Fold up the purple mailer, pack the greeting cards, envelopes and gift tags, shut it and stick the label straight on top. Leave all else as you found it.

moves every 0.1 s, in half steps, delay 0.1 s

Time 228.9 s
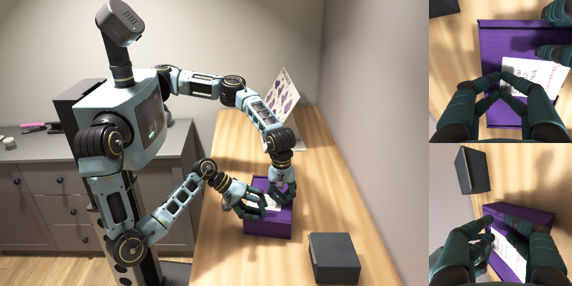C530 R519678443573566483436575516015t518482631i519513630m481517631r481482631e426661401 L539678458503600499403504523000t519508630i519495629m481493630r481506630e505608526

Ri500546502 L499492528498438504500t500516501i500482502m500483502r500517502
Ri500546501 L501500532498430504500t500511501i500488501m500489501r500511501
Rm500516503 L503504532498428504500t500513500i500484500m500485500r500516500
Ri500547501 L503506534498426506500t500506500i500493500m500493500r500507500
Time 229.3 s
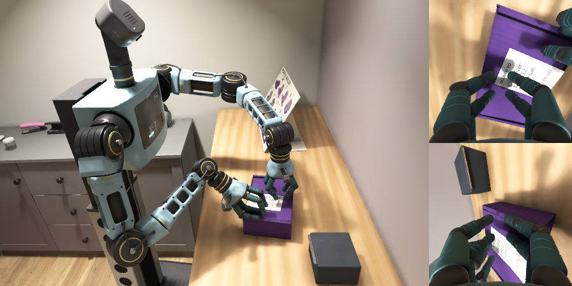C530 R519678443573566483436575515016t518482631i519514630m481518631r481482631e427661401 L539676463502600499401502489021t519520631i519482631m481482631r481518631e507607531

Ri500547500 L503508534498426506500t500511500i500487500m500487500r500513500
Ri500548500 L501508534498426506500t500506500i500495500m500495500r500505500
L503508534498426504500t500512500i500486500m500486500r500514500
L503506534498426504500t500504500i500496500m500496500r500504500
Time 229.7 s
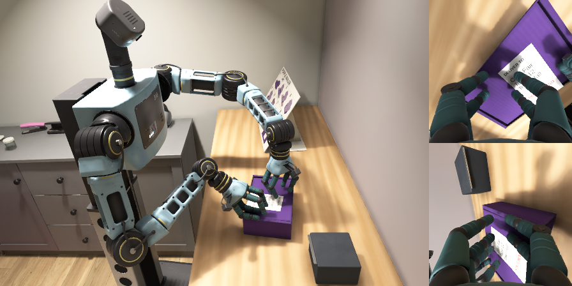C530 R519678443573566483436575515017t518482631i519514630m481518631r481482631e427661401 L539677468500600498414499450041t519530631i519472631m481472631r481528631e507608537

L503506532498426504500t500512500i500486500m500486500r500514500
L501506534498426504500t500505500i500496500m500496500r500504500e501496536
L501508532498426504500t500513500i500486500m500485500r500515500
Rm500515503 L501510532498428504500i500494500m500494500r500506500
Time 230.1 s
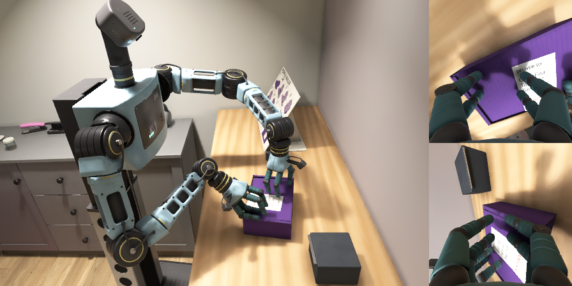C530 R519678443573566483436575515017t518482631i519515630m481518631r481482631e427661401 L539678474499600496442496418061t519540631i519462631m481462631r481538631e507608543

L501516524498446504500t500513500i500485500m500485500r500515500
L500522514500466504500t500520500i500477500m500478500r500522500
L496532506t500528493i500461490m500468492r500532492
Rm500514503 L496544506t500528489i500450481m500462486r500531489
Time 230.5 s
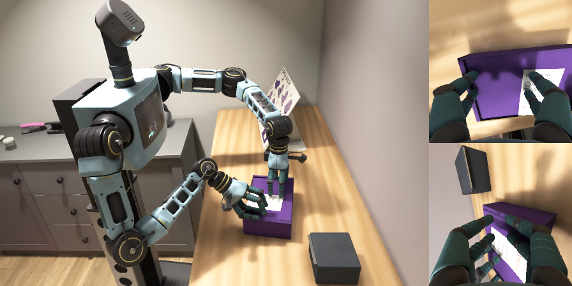C530 R519677443573566483436575515017t518482631i519515630m481519631r481482631e427661401 L539679476500600495468495405089t519559632i519454633m481450633r481557632e507608547

L498546512i500450474m500460480r500521489
L502540520i500457471m500459477
L507538530496498506500i500459468m500460474
Li500461465m500461471
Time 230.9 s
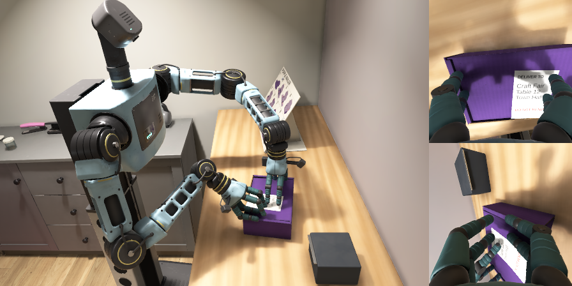C530 R518678442573566484436575517024t518482631i519522632m481517631r481482631e427661401 L537681473501600498468498405112t519582621i519427628m481432628r481581621e508608544

Ri500501500 Li500479478m500465471
Ri500470500m500521504 Li500509508m500461466
Ri500464500m500523505 Li500515512m500471469
Ri500474498m500524504 Li500516512m500473469
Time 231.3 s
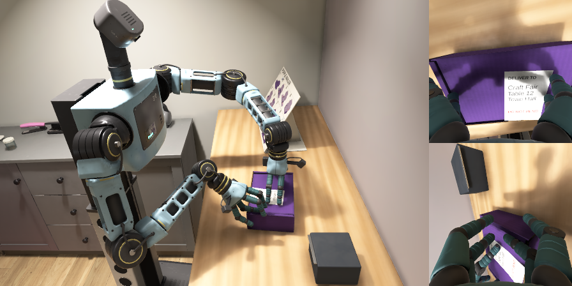C530 R519679444573567484435575517040t518482631i519538633m481512629r481482631e426662401 L538682476499600499470498404112t519582621i519403611m481418623r481582621e507609544

Ri500486498m500525505 Lm500474471
Rm500526505 L506514516i500505503m500477473
R502506496m500527504 L504506512m500479475
R502500496m500528504 L504498504m500480477
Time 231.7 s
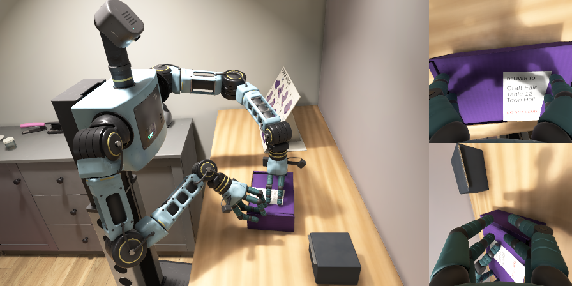C530 R519679444573567485436575517021t518482631i519519631m481513630r481482631e426662401 L538682475499600498471498404112t519582621i519415620m481417622r481582621e507609544

R502490496m500529504 L502486498i500503502m500482478
R498480498m500528504 L498472490m500495491
R494472498m500526503e506500506 L494462486i500503502m500509507
R490468498e506502508 L494460490i500501500m500513510
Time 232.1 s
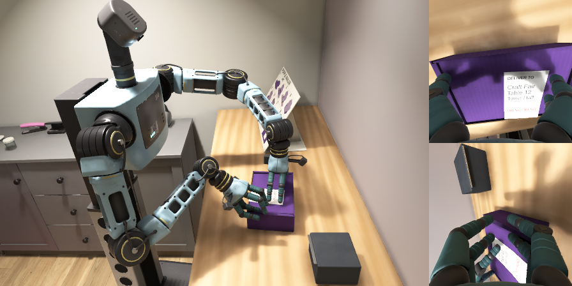C530 R520677444572567484435574516021t518482631i519519631m481523632r481482631e427661401 L539680475498600496470495405112t519582621i519418621m481406613r481582621e507609545

R492476500m500516501 Li500500499m500507504
Rm500508501 L496486500i500499499
Rm500499500
Rm500493500
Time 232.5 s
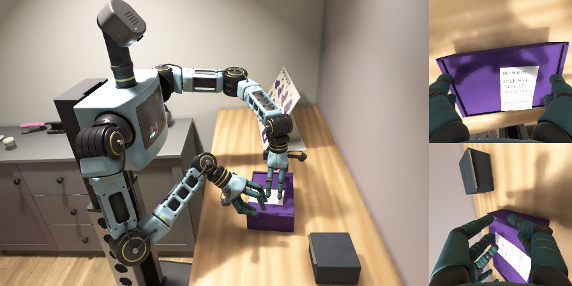C530 R519673443572567483435574516021t518482631i519519631m481540634r481482631e428662402 L538676474498600495469495405112t519582621i519419621m481417620r481582621e508607545

Rm500488499
Rm500485498
Rm500485498
R504496516500496500500m500489498 L502500520504496500500
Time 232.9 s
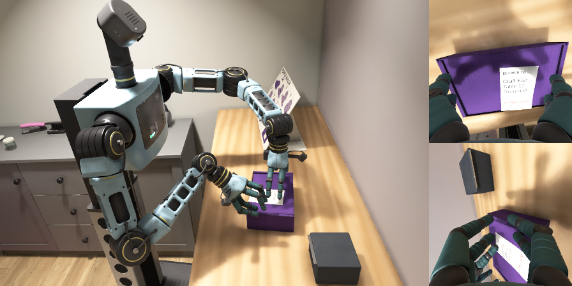C530 R519673443572567483435574516021t518482631i519519631m481528633r481482631e428662402 L538676474498600495469495405112t519582621i519418621m481417621r481582621e508607545

R513490536498492500500m500492499 L509498548508494500500
R517496542498492500500m500496499 L511504562508492500500
R513508536498494500500 L509510558508494500500
R506522522500496500500 L505522540
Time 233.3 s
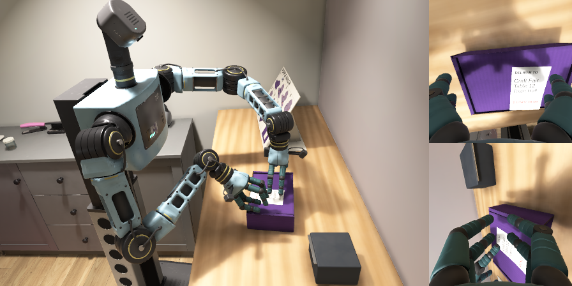C530 R521672448573567485434574513021t518482631i519519631m481519632r481482631e431662404 L540676481498600498472498404112t519582621i519418621m481417621r481582621e508606549

R500530510 L501530522504498500500
R498534502 L498536508
R498534500 L498538502
R498526500 L498530502
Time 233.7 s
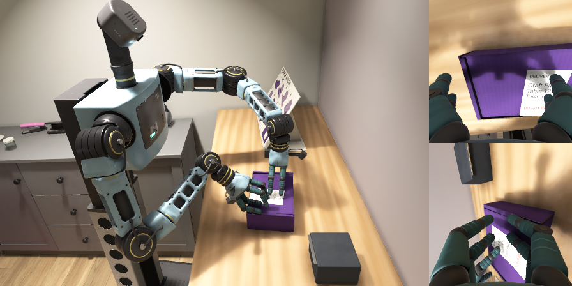C530 R522677450573567486434574512019t518482631i519517631m481518631r481482631e431662405 L540681485498600500473500404112t519582621i519418621m481417621r481582621e507607551

hold
Ri500507502
R502510500i500509503m500504501
Ri500512504 L500506500502500500500
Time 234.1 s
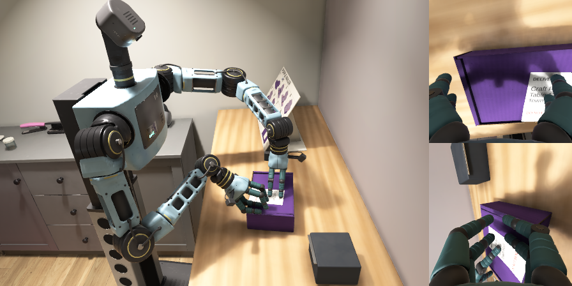C530 R521679450573567486434574512013t518482631i519510628m481514630r481482631e430662405 L540683485498600499474499404112t519584620i519418621m481417621r481583621e507609551

Ri500513504m500506502
Ri500515504m500507502
R502512500i500517505m500508502 L500510500r500501500
R502516500i500518505m500509502 L500516500
Ri500520506m500509503 L500518500
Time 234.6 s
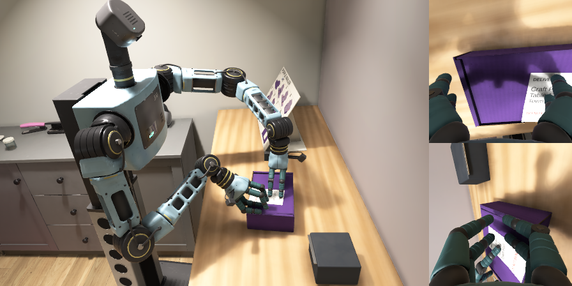C530 R521679450573567486434575512013t518482631i519510628m481514630r481482631e430662405 L540683485498600499474498404112t518584620i519418621m481417621r481583620e507609551

Ri500522506m500510503 L500520500t500498501
Ri500524506m500511503 L502518500506498500500r500499501
Ri500526506m500513504 L504518500508496500500t500497502r500498501
Ri500527506 L508516500508494500500
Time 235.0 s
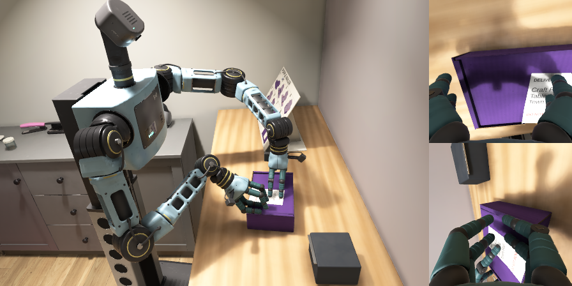C530 R521679450573566486435575512012t518482631i519510628m481514630r481482631e430662405 L540684485499600496474496404112t518584620i519418621m481417621r481585620e507610552

Ri500529506m500514504 L510516502510492500500r500497501
Ri500531505m500515503 L512516502510492500500t501496503r500497502
Ri500532505m500516503 L514514502510490500500t502495503r500497502
Ri500533505 L514514504510490500500r500497502
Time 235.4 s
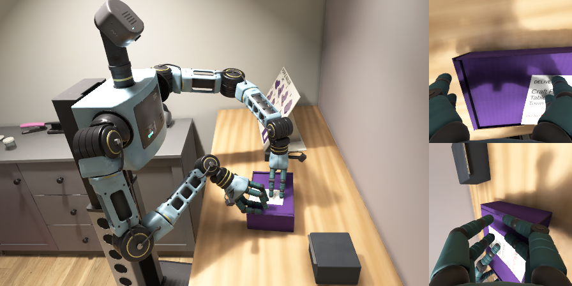C530 R521678450574566486435575512013t518482631i519511629m481515630r481482631e430662405 L541684485499600496476495403112t517585619i519418621m481417621r481584620e507610552

Ri500535505m500517504 L514514504510490500500t502497502i500502501m500502501
Ri500536504m500517503 L514514504512490500500t502495503i500506504m500507504r500493504
Ri500537504 L514514504512490502500t502494504i500509505m500509505r500490506
Ri500538504m500518503
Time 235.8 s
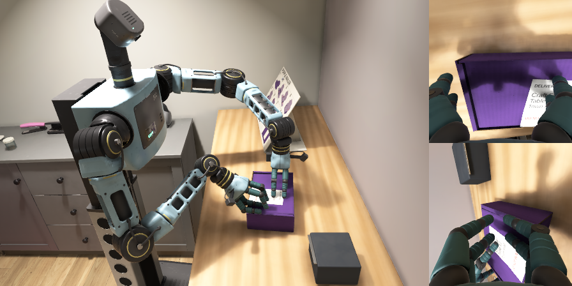C530 R521678450574566486435575512014t518482631i519512629m481516631r481482631e430662405 L542684485498600496480495402112t517586619i519421623m481421622r481584620e507610551

Ri500539504 L508514504510492500500i500504502m500504502r500491505
Ri500540503m500518503 Lt501495503i500499500m500499500r500493504
Ri500542503 Li500497499m500497499r500494504
Ri500543503m500518503 Lt501496502i500496498m500496498r500496503
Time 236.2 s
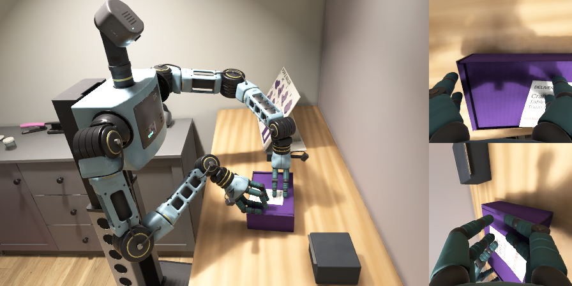C530 R521678450574566486435575512015t518482631i519513629m481517631r481482631e430662405 L542684485498600496481495402112t517585619i519425625m481425625r481584620e507610551

Rm500518503 Lt502497502i500496497m500496497r500496502
R500518500i500543502m500518503 L506494504i500496498m500496498
R500516500i500544502m500518503 L504464504i500497498r500496502
R500514500m500518503 L496446508510496498500t501496502i500500501m500500501r500495503
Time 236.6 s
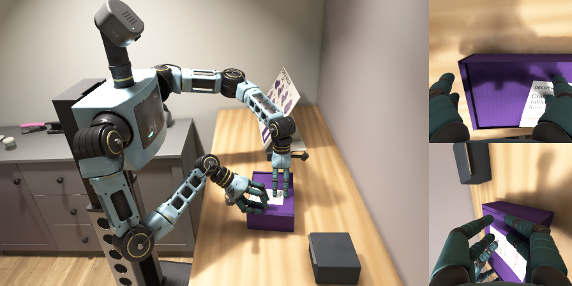C530 R521678450574566486435575512016t518482631i519514630m481518631r481482631e430662405 L543684486498600497482496402112t518585619i519421623m481420622r481583620e507610551

Ri500544501 L484442512510498492500t500496502i500505503m500505503r500496503
Ri500544501 L472454521510498488500t500494503i500510505m500511505r500491505
L465470529510498484500t500498501i500502501m500503501r500498501
L461480533508500482500t500498501i500503502m500504502r500497501
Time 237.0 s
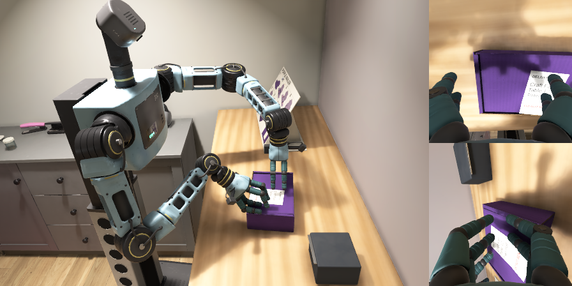C530 R522677450574566486435575512019t518482631i519517630m481520632r481482631e431662405 L541675488503600502483502401112t518579622i519426626m481426626r481577624e507605554

R496520500m500514502 L461484535510500482500t500501500i500498500m500497499r500502500
L461486535510500482500t500497503i500502502m500501502r500498502
Ri500543500 L461486535510500482500t500495504i500504503m500502502
Rm500513502 L461490533508500480500i500505503m500504502r500495503e491482532
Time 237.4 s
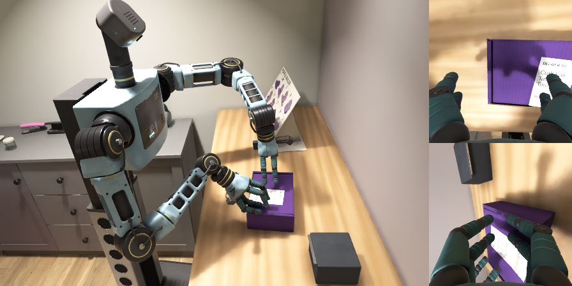C530 R522677450574566486435575512019t518482631i519517630m481520632r481482631e431662405 L534672494514599507484509402112t518578624i519426626m481425626r481576625e506602561

L463494531508500482500t500494503i500506503m500506503r500495503e493482524
Rm500512502 L467508523508500486500t500494503i500506503m500505503r500495503
L474526513t500495503r500496503
Rm500511502 L482534502m500503502r500496502
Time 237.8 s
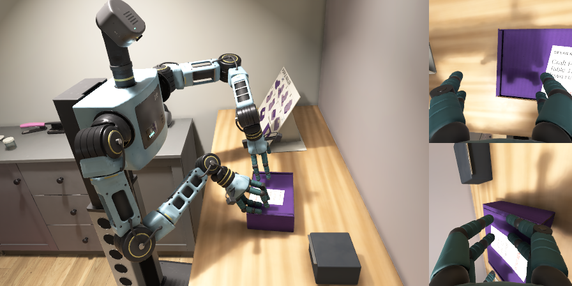C530 R522677450574566486435575512019t518482631i519517630m481520632r481482631e431662405 L529672499524596510485514402112t518571628i519432630m481431629r481571628e504599566

L488534494t500497502m500503502r500496503
L494524490i500505502m500505502r500494502
Ri500544500m500510502 L496516486t500499501i500500501m500501501r500499501
L498508486t500499501i500499500r500499500
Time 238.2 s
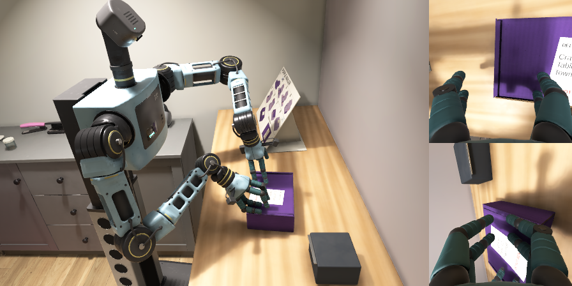C530 R522677450574566486435575512019t518482631i519517630m481520632r481482631e431662405 L527677498525596511485515402112t518567630i519435632m481435631r481566631e505602565

Rm500509502 L498506486i500498499
L498506486
Rm500508502 L498506484t500499500r500503499
Lr500505499
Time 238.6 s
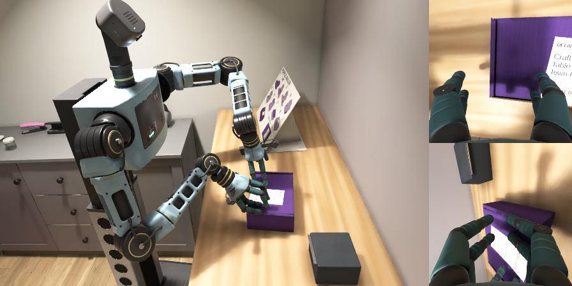C530 R522677450574566486435575511019t518482631i519517630m481520632r481482631e431662405 L526677496524596510485514402112t518567631i519434631m481434631r481562632e505602563

hold
Rm500507502 Lr500506498
Lr500506498
hold
Lr500507497
Ri500545499m500506501 L500504496
L498504494
L498502492r500508497
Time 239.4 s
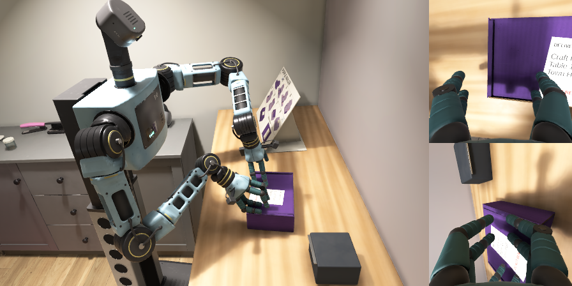C530 R522677450574566486435575511019t518482631i519516630m481520632r481482631e431662405 L526677495524597510485514402112t518566631i519434631m481434631r481564632e505602562

Rm500505501 L498502490
L498502490r500509496
L498502490r500511495
hold
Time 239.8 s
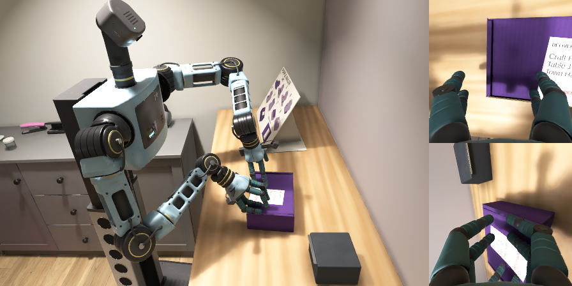C530 R522677450574566486435575511018t518482631i519516630m481519631r481482631e431662405 L526677495524596510485514402112t518566631i519434631m481434631r481561633e505602561

Rm500505502 Lr500514494
Lr500515493
Rm500504502 Lr500516493
Lr500517492
Rm500504501 Lr500518492
Lr500519492
L498500494r500520491
L498498494
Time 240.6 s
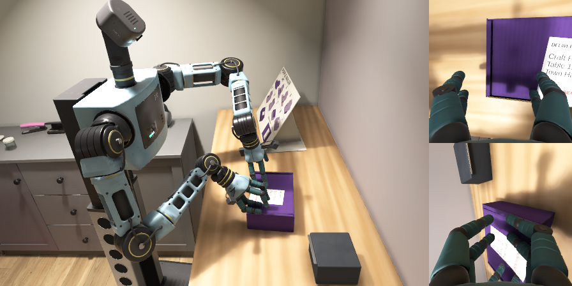C530 R522677450574566486435575511018t518482631i519516630m481519632r481482631e431662405 L526677494524596511485515402112t518566631i519434631m481434631r481561633e506602561

Rm500504501 L498494494r500521490
L500488494r500519490
L500486494
L502488496r500507496
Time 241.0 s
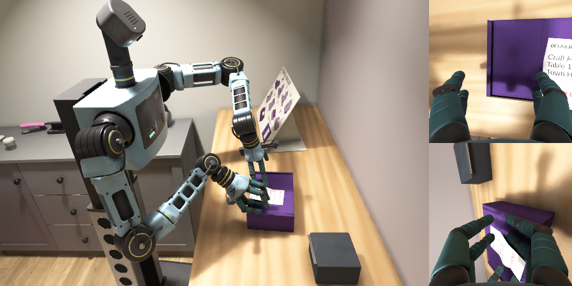C530 R522677450574566486435575511018t518482631i519516630m481519631r481482631e431662405 L526676494525596511485515402112t519566631i519434631m481434631r481570629e506602561

L502488500r500491505
L504488500r500486507
Rm500503500 L502490500
Lr500493503
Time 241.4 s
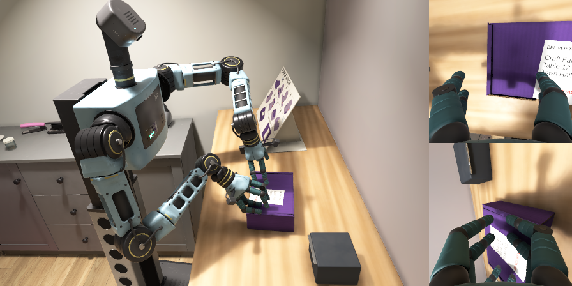C530 R522677450574566486435575511018t518482631i519516630m481519631r481482631e431662405 L527674494525596511485515402112t519566631i519434631m481434631r481573628e506601561

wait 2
Rm500503501
hold
L500500498
Ri500545500m500502501 L502502498
hold
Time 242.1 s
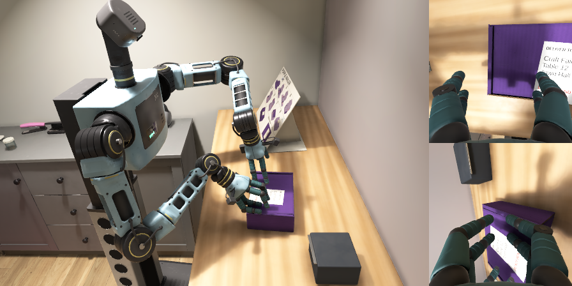C530 R522677450574566486435575511018t518482631i519516630m481519631r481482631e431662405 L527673494525596511485515402112t519566631i519434631m481434631r481567631e506601561

hold
hold
R496504498502500498500t500497501i500549499m500506501r500496501 L502498498498500504500
R494492498502500496500 L504496496494500508500t500496500i500504500m500504500r500495500
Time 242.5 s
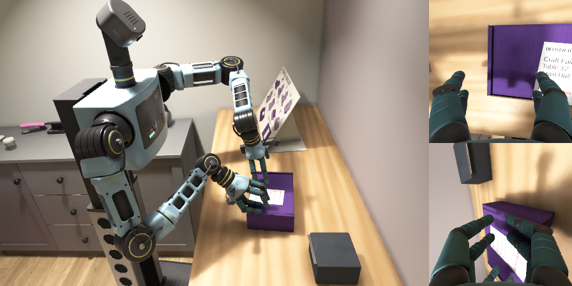C530 R522677450574566486435575511018t518482631i519516630m481519631r481482631e431662405 L527674494525596511485515402112t519566631i519434631m481434631r481567631e506601561

R492474498500498492500t500497500i500549498m500506500r500497500 L506494494492500512500t500493502i500511503m500511503r500490503
R490462500500498490500m500501500 L506492494492502512500t500496500i500505500m500504500r500495500
R492458500500498488500m500499500e494498496 L504492494494502512500t500496500i500504500m500503499r500496500
R492456498500498488500i500529496m500498499 L504494494494502512500i500501499m500506498
